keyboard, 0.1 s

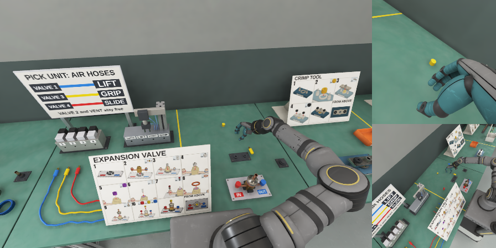R 279 665 551, -28 96 -6, -15 2 99, 33, tips 13 15 105, 18 60 105, 3 61 105. Base. Camera 738, 0 72 69, 100 0 0

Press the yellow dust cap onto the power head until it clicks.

> a5 f3 w22 e4 l1 x3 index 0 1 0
